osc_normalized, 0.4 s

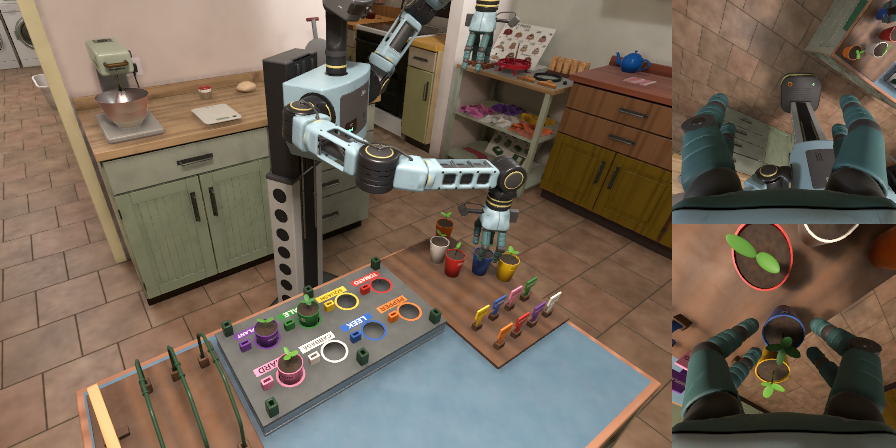R 589 -176 90, -1 0 -100, -35 94 0, 52, tips 19 -34 131, 19 35 131, -19 35 131, -19 -35 131. L 415 187 464, 0 0 -100, 0 -100 0, 112, tips 19 66 131, 19 -66 131, -19 -66 131, -19 66 131. Base. Camera 630 -1118 753, -38 73 -57, 89 46 1

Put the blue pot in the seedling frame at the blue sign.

[-0.001, 0.000, -0.062, 0.000, 0.000, 0.000, 0.33, 0.000, 0.035, 0.000, 0.000, -0.032, 0.000, 0.000, -0.032, 0.000, 0.000, 0.032, 0.000, 0.000, 0.000, 0.000, 0.000, 0.000, 0.000, -1.00, 0.000, 0.000, 0.000, 0.000, 0.000, 0.000, 0.000, 0.000, 0.000, 0.000, 0.000, 0.000, 0.000, 0.000, 0.000]
